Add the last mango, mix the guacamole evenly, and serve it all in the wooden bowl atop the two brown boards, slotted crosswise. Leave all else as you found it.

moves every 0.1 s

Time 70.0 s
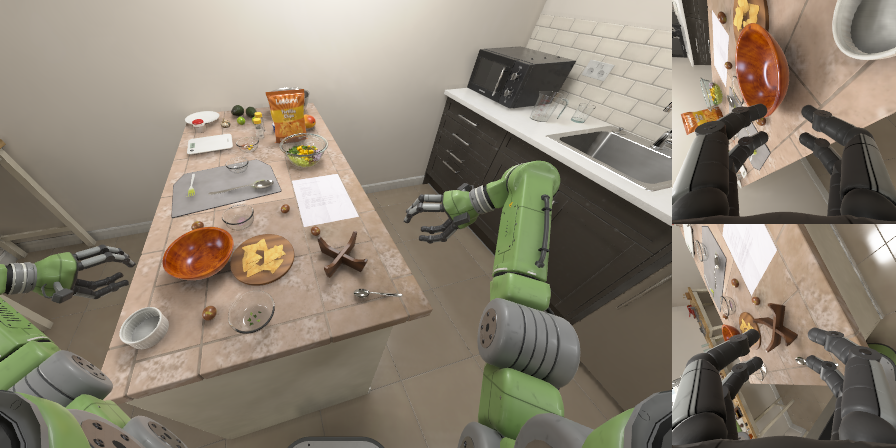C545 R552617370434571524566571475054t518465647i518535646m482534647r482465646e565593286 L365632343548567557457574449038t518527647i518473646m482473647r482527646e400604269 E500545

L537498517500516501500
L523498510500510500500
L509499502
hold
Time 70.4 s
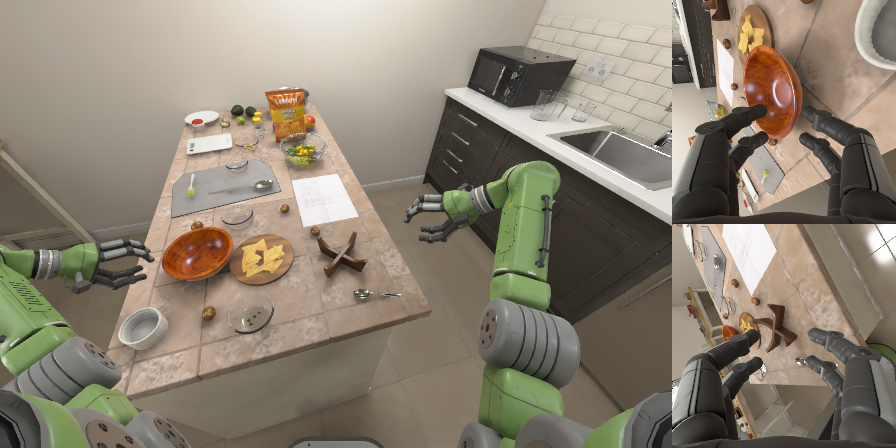C545 R551617370433571524566571475054t518465647i518535646m482534647r482465646e565593285 L373631347554567550451574454038t518527647i518473646m482473647r482527646e402602273 E500545

L500499498
hold
hold
L503505501
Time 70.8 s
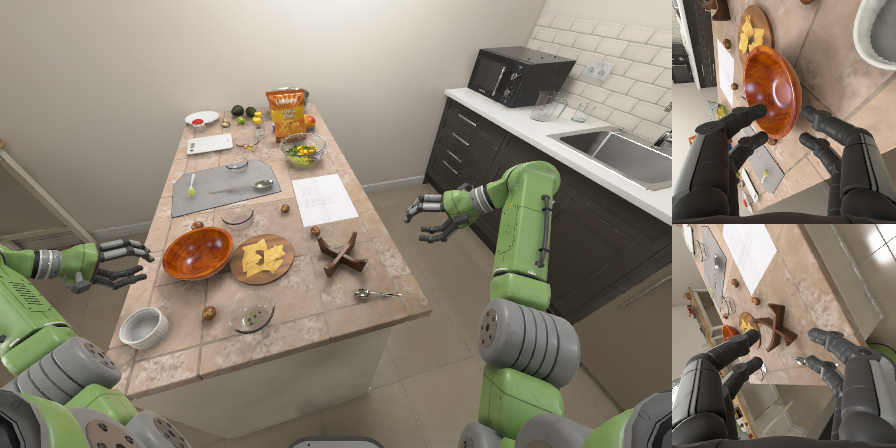C545 R552617370433571524566571475054t518465647i518535646m482534647r482465646e565593285 L373631347554567550451574454038t518527647i518473646m482473647r482527646e402602273 E500545

Re500501501 L504511502e502500501
L506516504e503504502
L507519505
L508520506
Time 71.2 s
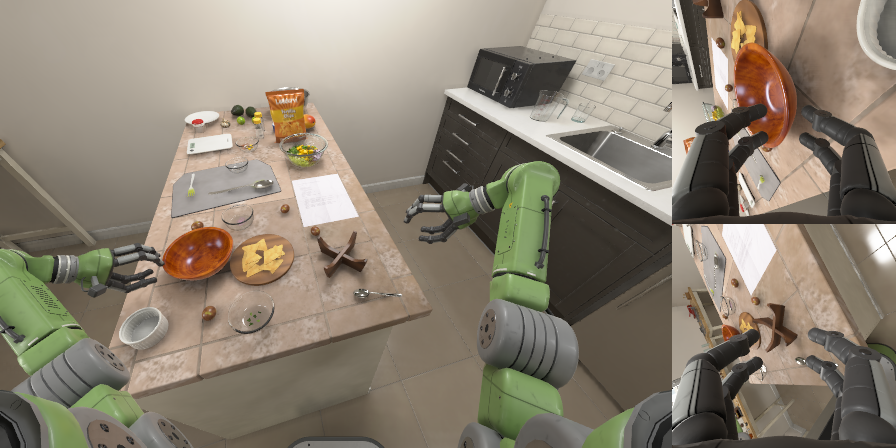C545 R552617370433571524566571475054t518465647i518535646m482534647r482465646e565593285 L375639350555567550451574454038t518527647i518473646m482473647r482527646e403605273 E500545

L508517507
L509517506
L508514504
L505509502
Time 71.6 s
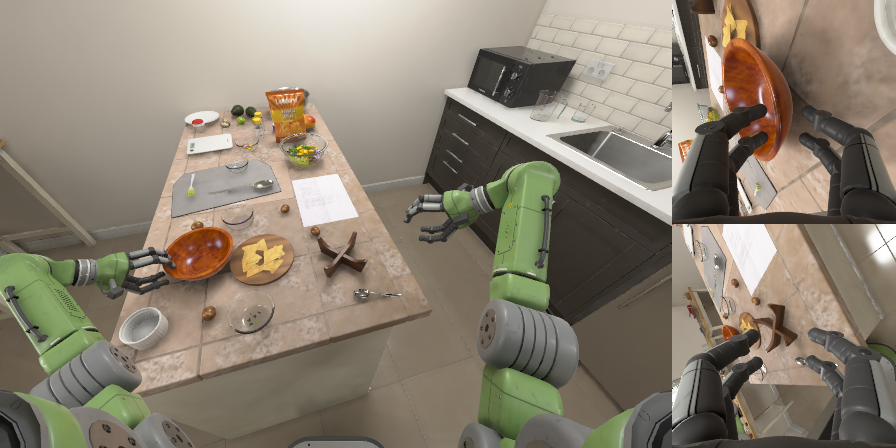C545 R552617370433571524566571475054t518465647i518535646m482534647r482465646e565593285 L378646352555567550451574454038t518527647i518473646m482473647r482527646e405609274 E500545

L503506501
hold
hold
hold
L501499500
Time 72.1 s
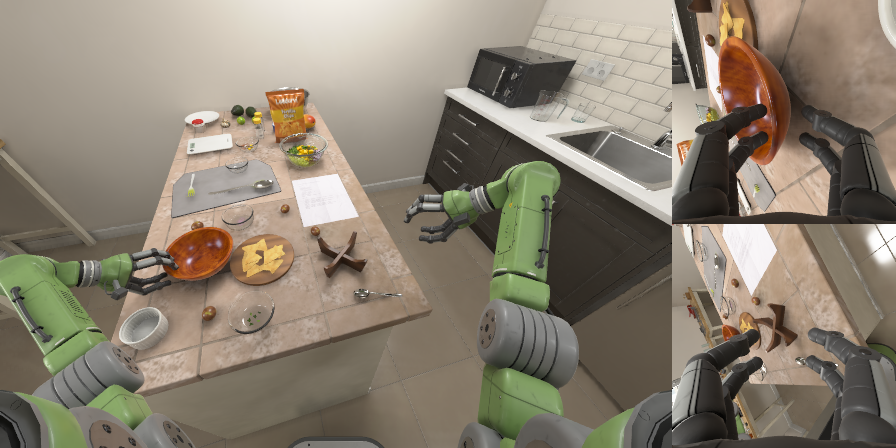C545 R552617370433571524566571475054t518465647i518535646m482534647r482465646e565593285 L379648353554567550451574454038t518527647i518473646m482473647r482527646e406610274 E500545

Lt500497500i500503500m500503500r500498500
Lt500495500i500505500m500506500r500496500
Lr500496500
Lt500495500i500505500m500506500r500496500
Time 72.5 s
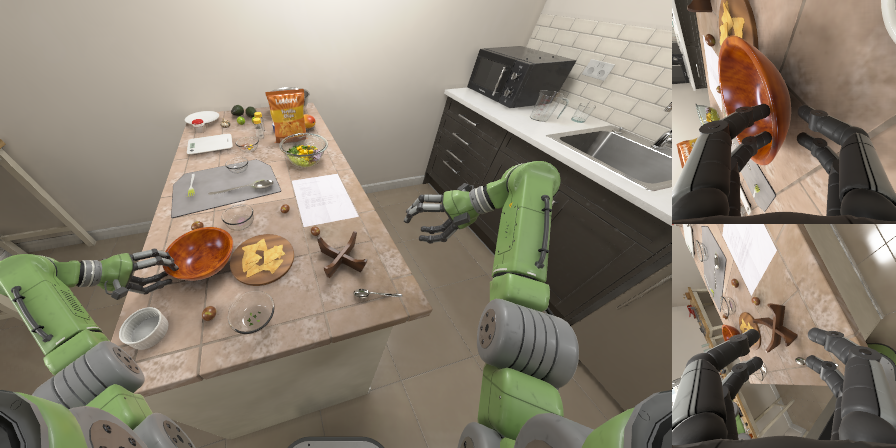C545 R552617370433571524566571475054t518465647i518535646m482534647r482465646e565593285 L379648353554567550451574454029t518522646i518477646m482478647r482524646e406610274 E500545

Lt500495500i500505500m500506500r500496500
Lt500495500i500505500m500506500r500496500
Lt500495500i500505500m500506500r500496500
Lt500495500i500505500m500501499r500496500
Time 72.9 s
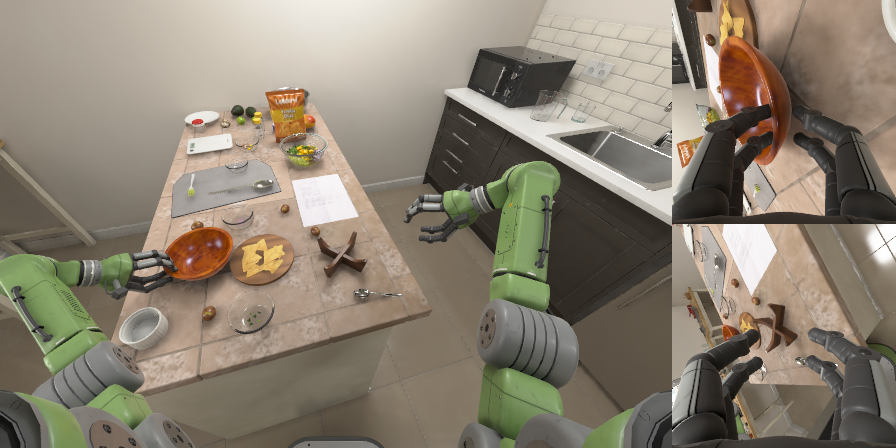C545 R551617370433571524566571475054t518465647i518535646m482534647r482465646e565593285 L379648353554567550451574454017t518516646i518482647m482484647r482519646e406610274 E500545

Lt500495500i500505500m500500499r500496500
Lt500495500i500501500r500496500
Lt500495500i500499499r500496500
Lt500495500r500496500
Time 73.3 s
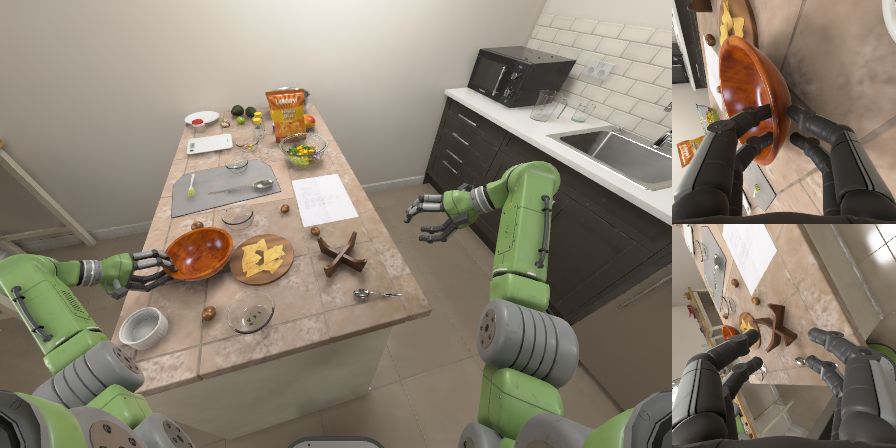C545 R551617370433571524566571475054t518465647i518535646m482534647r482465646e565593285 L379648353554567550451574454010t518509646i518483646m482483646r482514646e406610274 E500545

Lt500495500r500496500
Lt500495500r500496500
Lt500501500r500496500
Lt500501499i500499500r500496500
Lr500496500
Lr500496500
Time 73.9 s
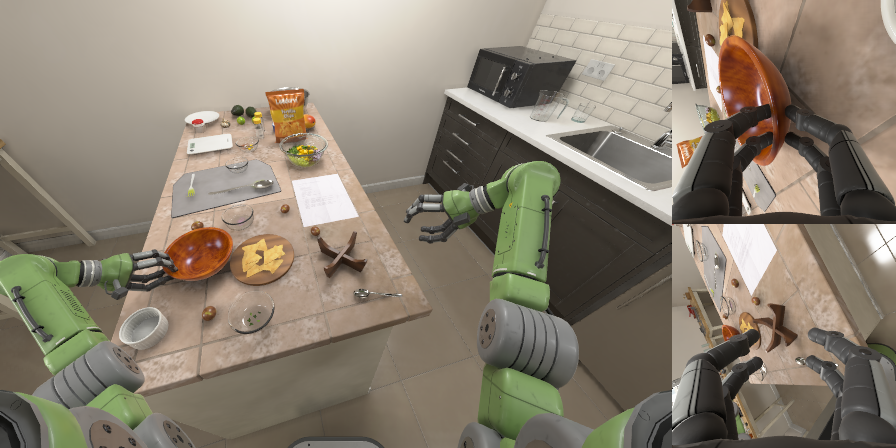C545 R552617370433571524566571475054t518465647i518535646m482534647r482465646e565593285 L379648353554567550451574454010t518508646i518481646m482483646r482508647e406610274 E500545

Lt500501500r500495500
Lt500490495i500516494m500516494r500485492
Lt500479488i500532484m500532483r500470480
Lt500472481i500542473m500542472r500461468
Lt500474483i500540474m500540473
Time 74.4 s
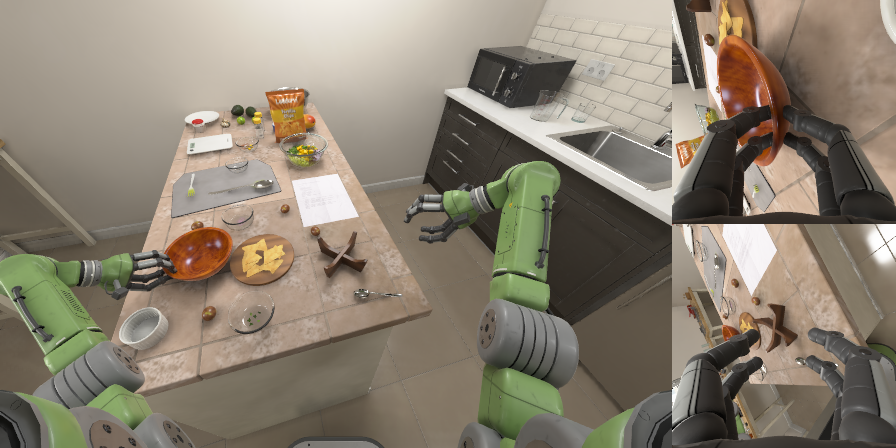C545 R552617370433571524566571475054t518465647i518535646m482534647r482465646e565593285 L379648353554567550451574454002t519504644i518485645m482486645r482506646e406610274 E500545

L501497498501501500500t500475484i500539475r500461469
Lm500539474
L501498499
hold
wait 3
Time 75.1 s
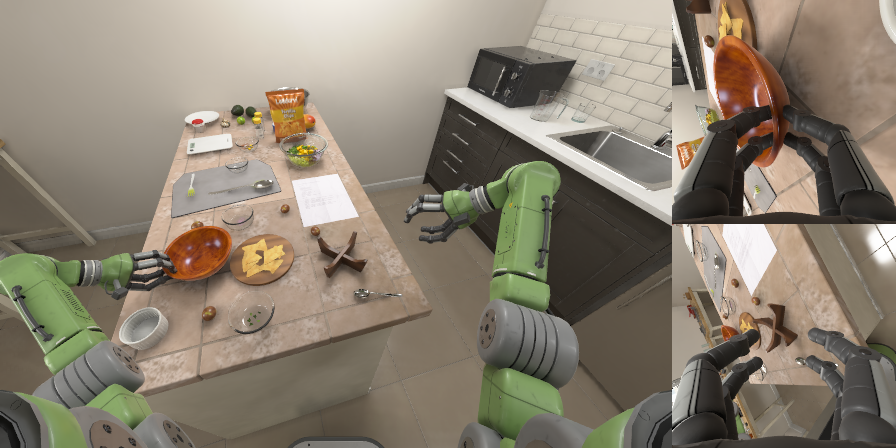C545 R552617370433571524566571475054t518465647i518535646m482534647r482465646e565593285 L379648353554567550450574455002t519504644i518485645m482486645r482506646e406610274 E500545

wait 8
L501497498
hold
hold
hold
L501494499
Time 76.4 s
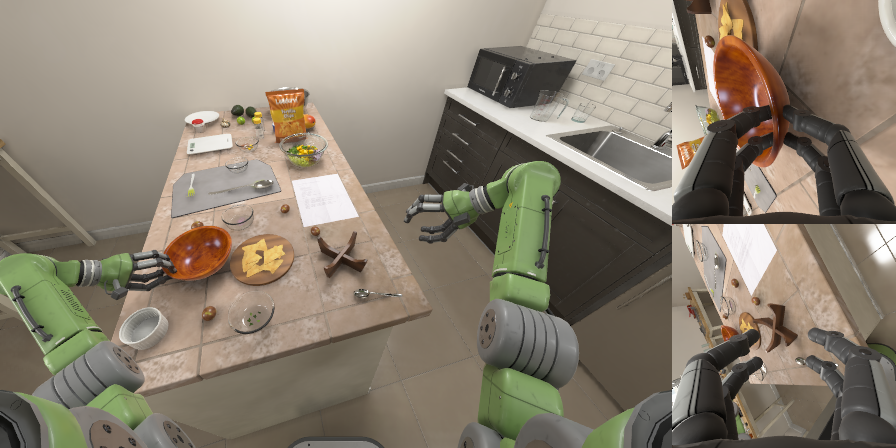C545 R552617370433571524566571475054t518465647i518535646m482534647r482465646e565593285 L379648353554567550450574455002t519504644i518485645m482486645r482506646e406610274 E500545

L501489499
L501482499
L501476498
L500469498501500499500t499476484i500539474
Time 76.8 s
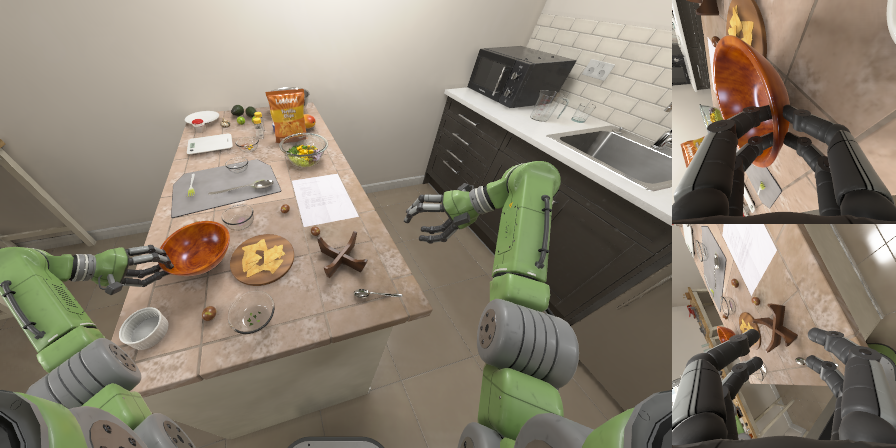C545 R552617370433571524566571475054t518465647i518535646m482534647r482465646e565593285 L379641353554568550450574455002t519504644i518485645m482486645r482506646e406607274 E500545

L503466499
L513468501501502499500
L524474503501504499500
L535480504500506499500
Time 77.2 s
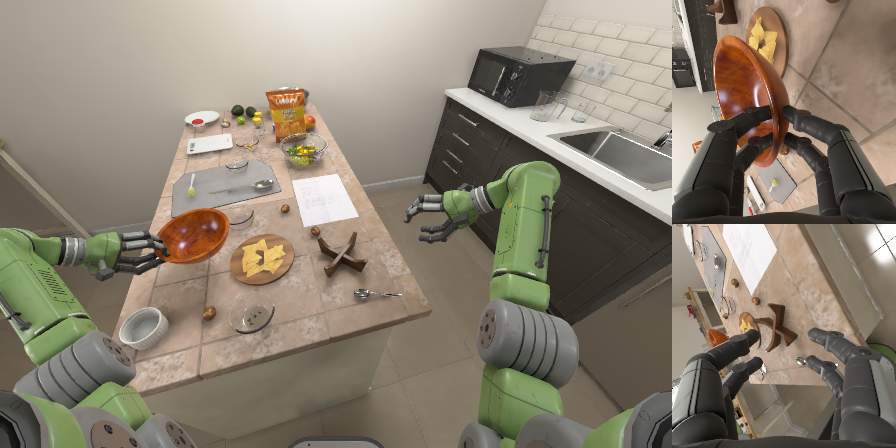C545 R552617370434571524566571475054t518465647i518535646m482534647r482465646e565593285 L384628353556567549449574456002t519504644i518485645m482486645r482506646e408601275 E500545

L542484506500508500500
L545487506501509500500
L546488506501508499500
L546490506500508499500
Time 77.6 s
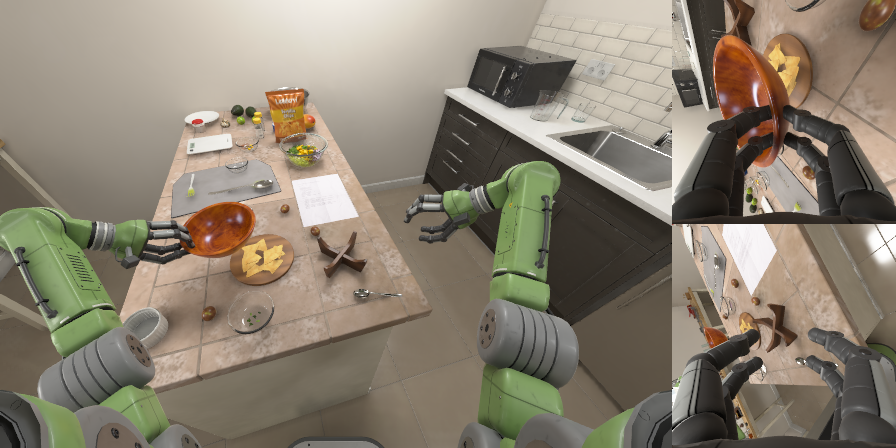C545 R551617370433571524566571475054t518465647i518535646m482534647r482465646e565593285 L403623356560568542444574462002t519504644i518485645m482486645r482506646e416600275 E500545

L546491507500508499500
L546493507501509499500
L545494506501509499500
L545495506501508499500
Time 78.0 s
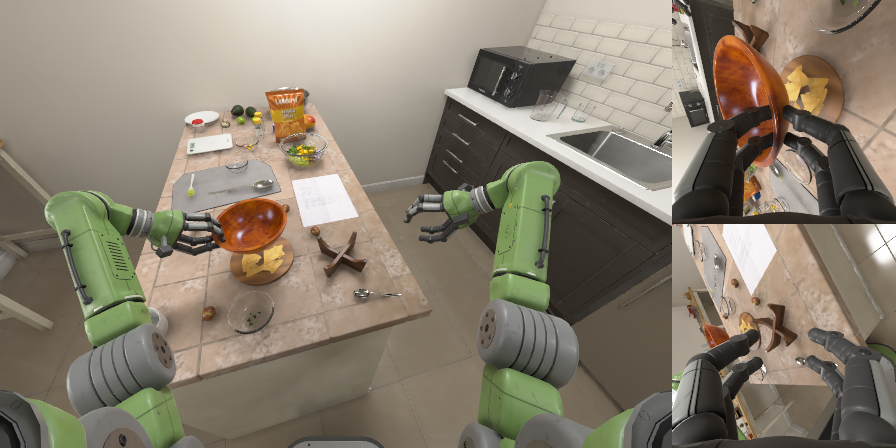C545 R551617370433571524566571475054t518465647i518535646m482534647r482465646e565593285 L423620360565568534439573469002t519504644i518485645m482486645r482506646e424599277 E500545

L546496507500508498500
L546497507500508499500
Re500499501 L545498506501508499500e514506509
L546500506501508499500
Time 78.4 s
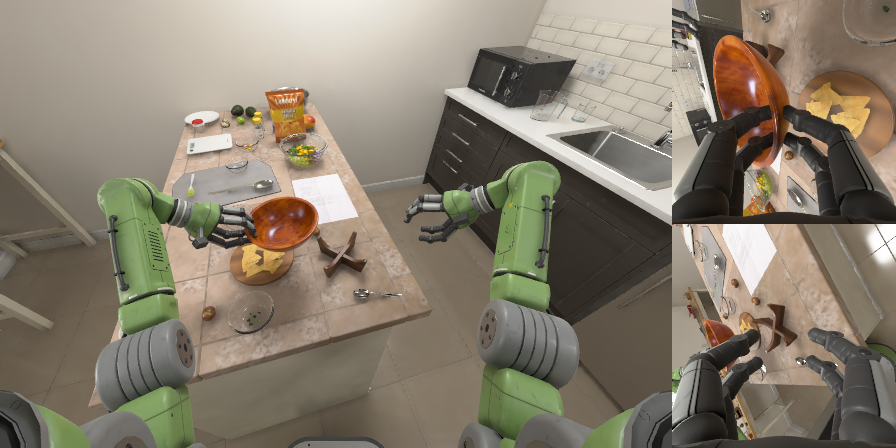C545 R551617370433571524566571475054t518465647i518535646m482534647r482465646e565593285 L443619363569568526436573477002t519504644i518485645m482486645r482506646e430600280 E500545

L546501506500508499500
L545501507500508499500t499477485
L545503507501508499500
L544505506501508499500
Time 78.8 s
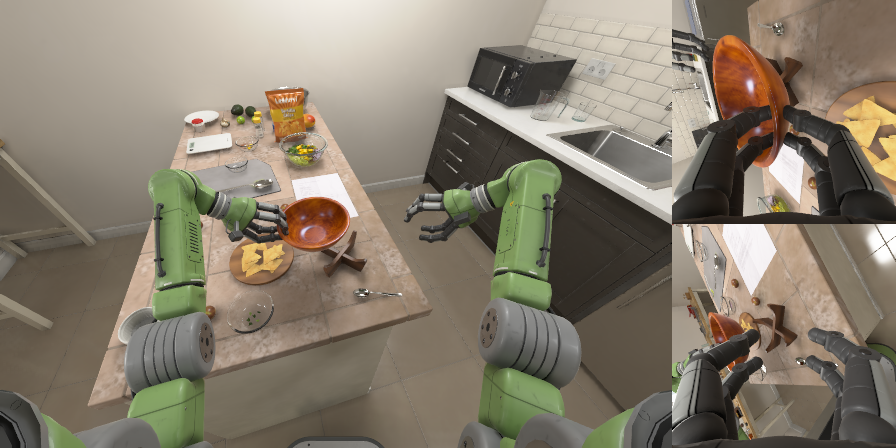C545 R551616370433571524566571475054t518465647i518535646m482534647r482465646e565592285 L463620366571568517434573484002t518504644i518485645m482486645r482506646e437601284 E500545

L543507506501508499500
L535506505501506499500
L524505503500504499500
L511502500
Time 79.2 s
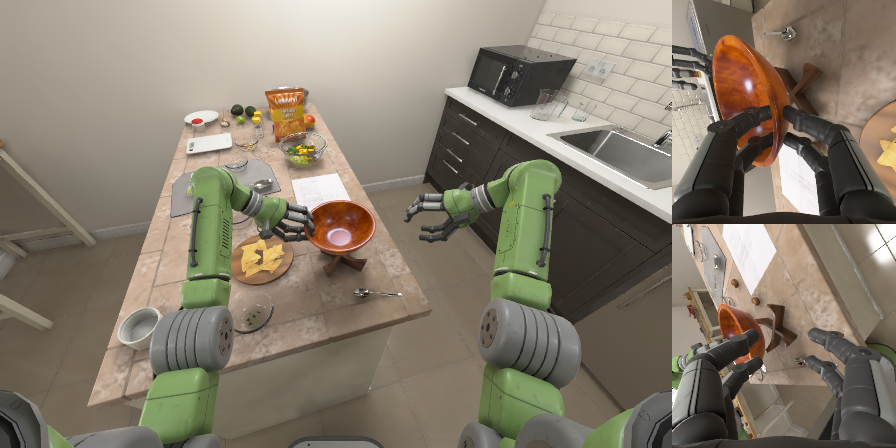C545 R551616369433571524566571475054t518465647i518535646m482534647r482465646e565592285 L478624369573568510432573491002t518504644i518485645m482486645r482506646e442602288 E500545

hold
L499498498501500499500
hold
L499500499
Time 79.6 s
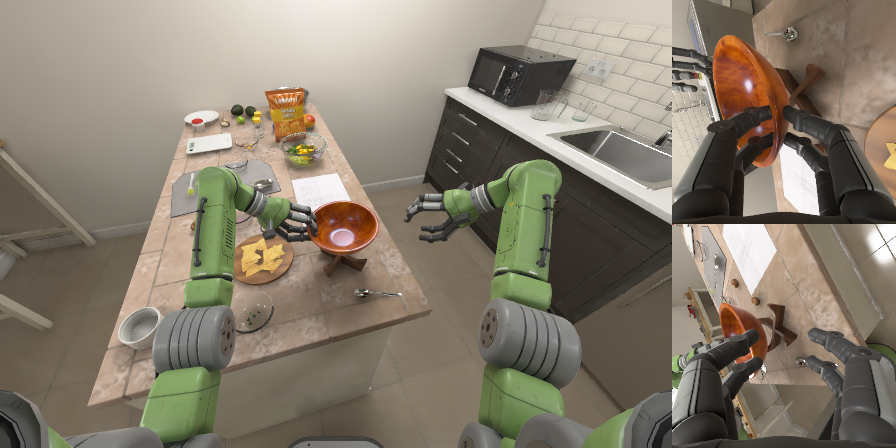C545 R551616369433571524566571475054t518465647i518535646m482534647r482465646e565592285 L479624369573568510433573492002t518504644i518485645m482486645r482506646e443602289 E500545

L498504500500500500500
L498509500499499502500
L498515499499499503500
L499520499500499502500
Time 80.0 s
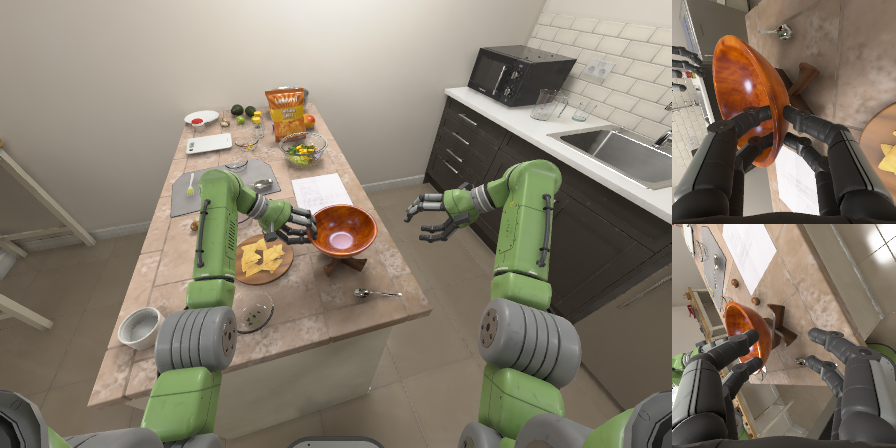C545 R551616369433571524566571475054t518465647i518535646m482534647r482465646e565592285 L479628369570571509430571490002t518504644i518485645m482486645r482506646e443604289 E500545

L499520499500499501500
L499517498
L500513498
L500509498
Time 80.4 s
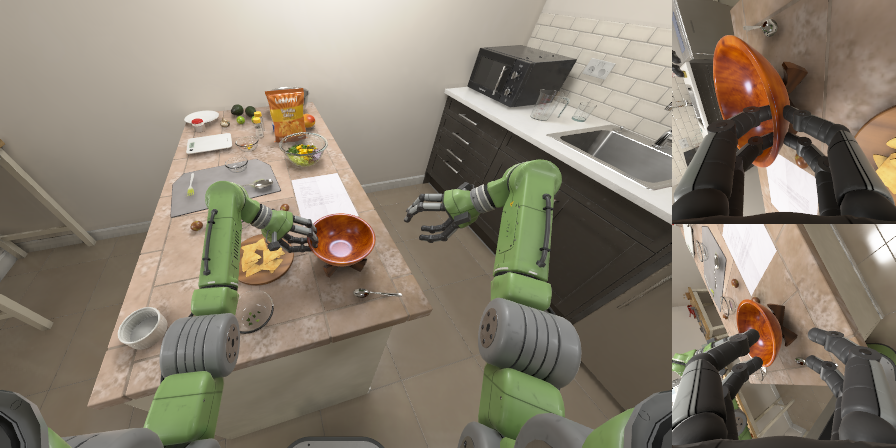C545 R551616369433571524566571475054t518465647i518535646m482534647r482465646e565592285 L478636369569572510429570489002t518504644i518485645m482486645r482506646e443608288 E500545

L499505499
L499503499
hold
hold
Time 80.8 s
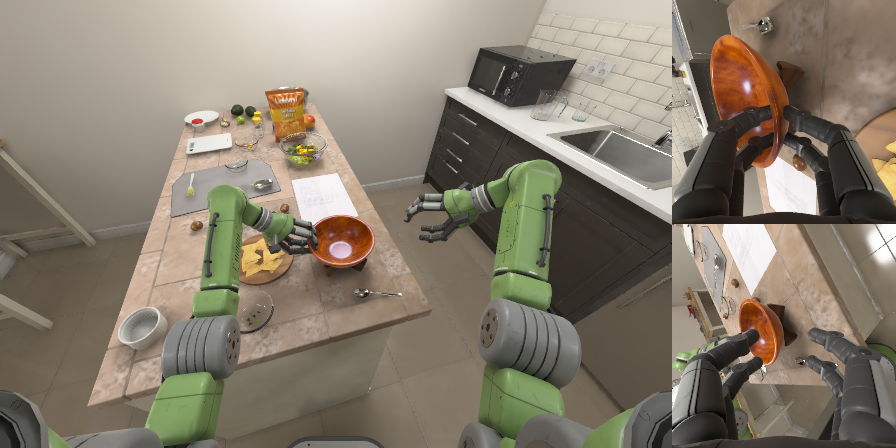C545 R551616370433571524566571475054t518465647i518535646m482534647r482465646e565592285 L478638369569572510429570489002t518504644i518486645m482486645r482505646e443608287 E500545

hold
hold
hold
L499500498
hold
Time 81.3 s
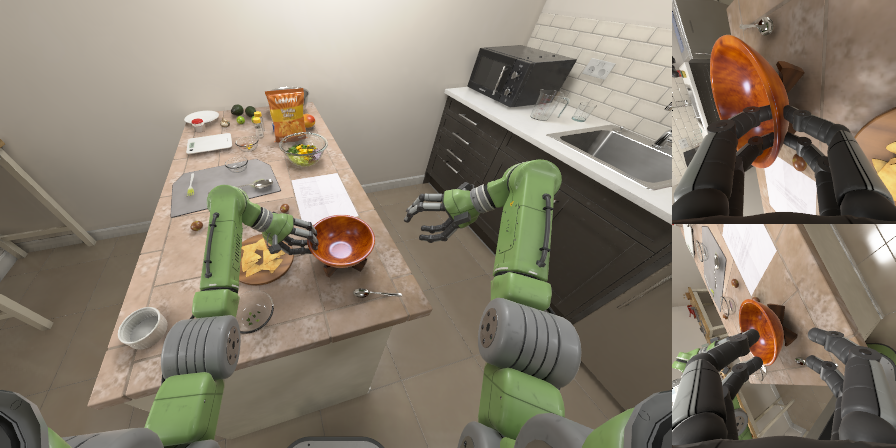C545 R551616370433571524566571475054t518465647i518535646m482534647r482465646e565592285 L478639369569572510429570489002t518504644i518486645m482486645r482505646e443609287 E500545

L499500499
hold
hold
L500500499500500500500t500482490i500531483m500531483r500469479
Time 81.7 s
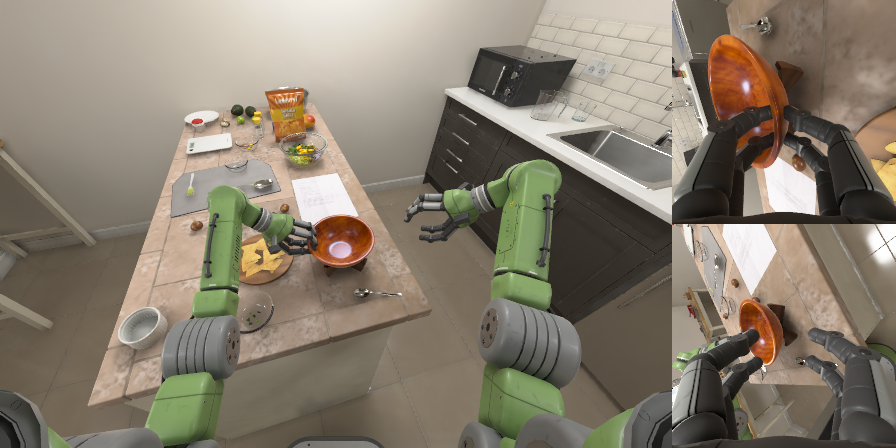C545 R551616370433571524566571475054t518465647i518535646m482534647r482465646e565592285 L478639369569572510429570490002t518504644i518486645m482487645r482505645e443609287 E500545

Lt500494497i500512496m500511496r500488495
Lt500501500i500500501m500500501r500501500
Li500499500m500499500r500501500
Lt500501499i500498499m500499499r500501499
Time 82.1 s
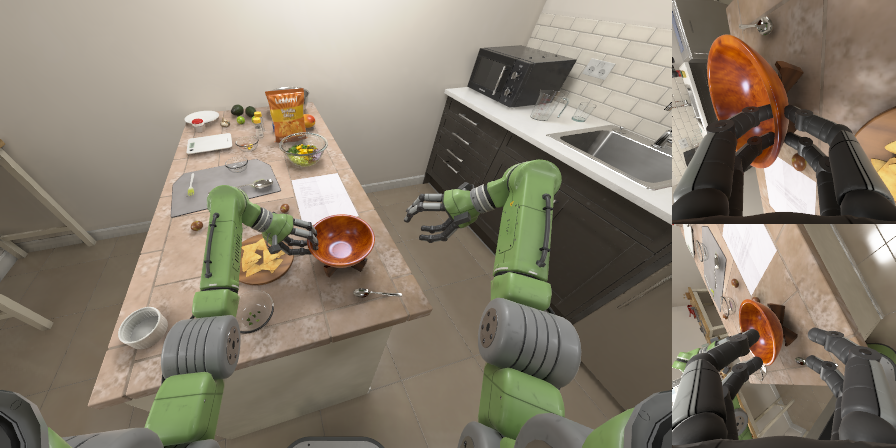C545 R551616370433571524566571475054t518465647i518535646m482534647r482465646e565592285 L478639369569572510429570489007t519506645i518483646m482484646r482508646e443609288 E500545

Lt500501499i500498499m500498499r500502499
Lt500508500i500495500m500495500r500507500
Lt500516502i500487501m500487501r500517501
Lt500516502i500483501m500484501r500516501
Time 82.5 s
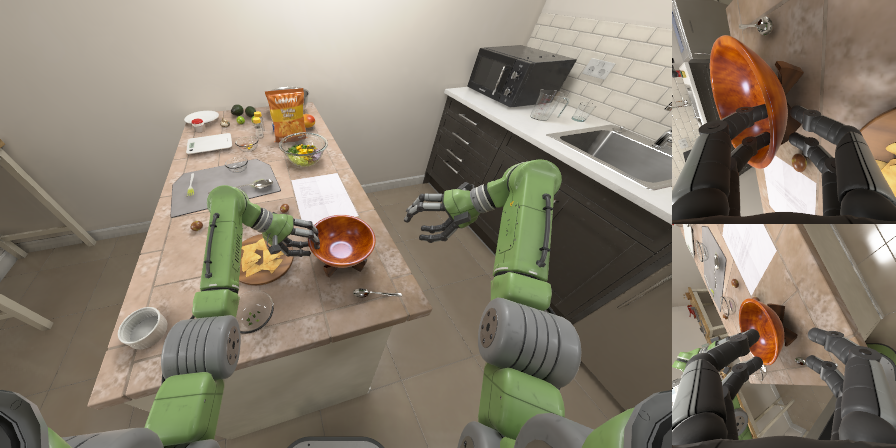C545 R551616370433571524566571475054t518465647i518535646m482534647r482465646e565592285 L478639369569572510429570489026t519517645i518475646m482476646r482517646e443609287 E500545

Lt500511502i500488501m500488501
Li500497500m500497500
Lt500503500i500503500m500503500
Li500506500m500506500r500501500
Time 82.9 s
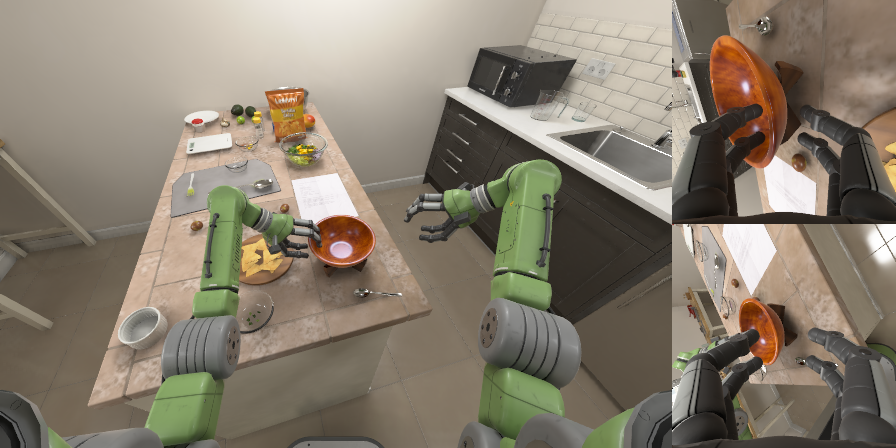C545 R551616370433571524566571475054t518465647i518535646m482534647r482465646e565592285 L478639369569572510429570489040t519525647i518469646m482470646r482525646e443609287 E500545

Lt500501500i500506500
hold
hold
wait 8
L498496498t500496500i500504500m500504500r500496500
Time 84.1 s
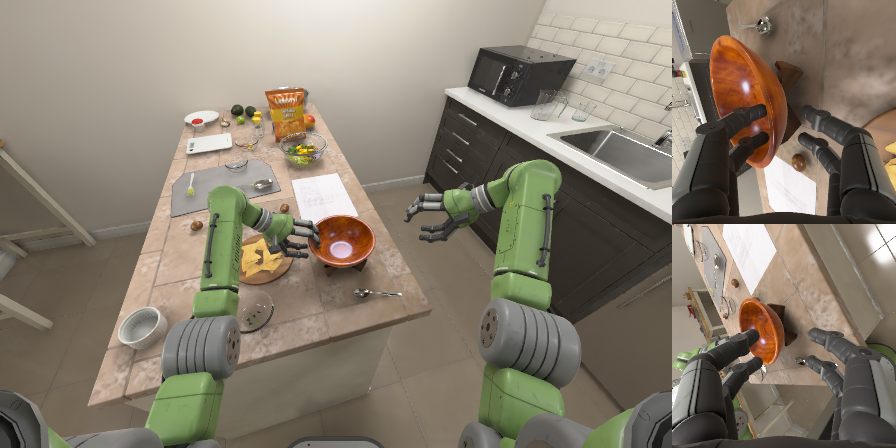C545 R551616370433571524566571475054t518465647i518535646m482534647r482465646e565592285 L478639369569572510429570489036t519526647i518474646m482474646r482526646e443609287 E500545

L495492498t500492498i500510498m500511498r500489498
L492486498t500498500i500501500m500501500r500499500
L489481498t500495499i500506499m500506499r500494499
L485475497t500502501i500499501m500498501r500503501
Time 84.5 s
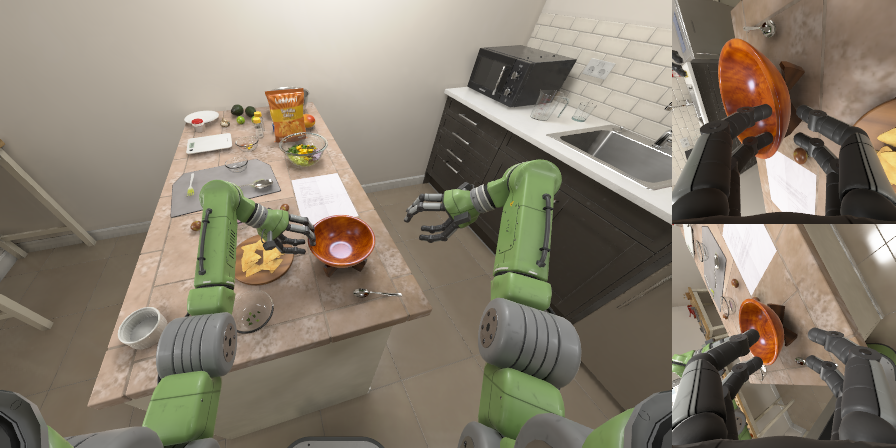C545 R551616370433571524566571475054t518465647i518535646m482534647r482465646e565592285 L475634369569571510429570489026t519521646i518479646m482479646r482520646e442606288 E500545

L483472496i500499501
L485475496t500502501
L489482497
L495490499
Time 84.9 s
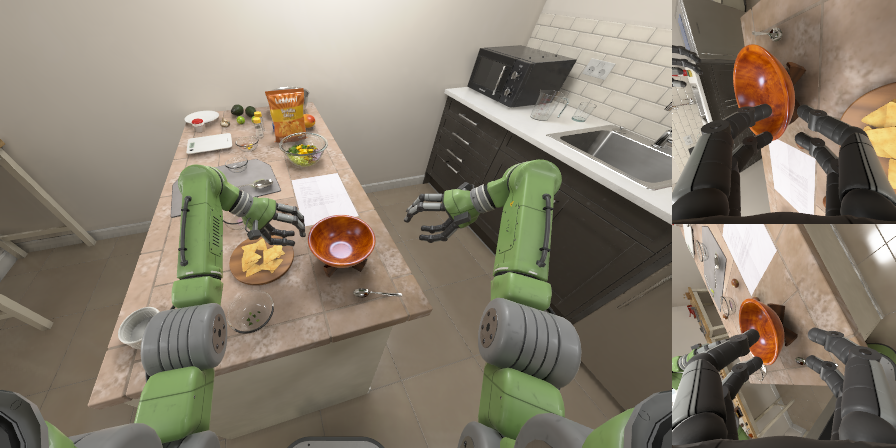C545 R551616370433571524566571475054t518465647i518535646m482534647r482465646e565592285 L469623368569571510429570489028t519522647i518478647m482479647r482522646e439600288 E500545

hold
hold
hold
hold
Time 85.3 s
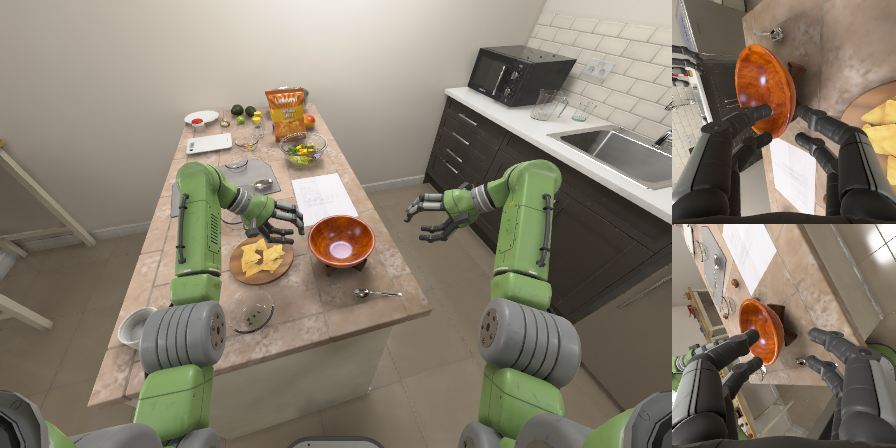C545 R551616370433571524566571475054t518465647i518535646m482534647r482465646e565592285 L469623368569572510429570489028t519522647i518478647m482479647r482522647e439599289 E500545

L499499498 B499503498
B497508496
B494514493
B492519490
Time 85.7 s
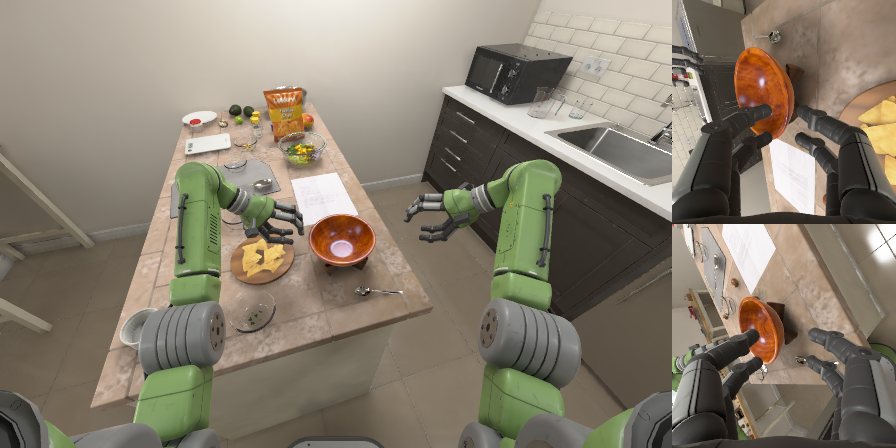C545 R551617369433570524566571475054t518465647i518535646m482534647r482465646e564592285 L468623368569572510429570489028t519522647i518478647m482479647r482522647e439599288 E500545

B490524486
B488530483
B485535481
B483540478
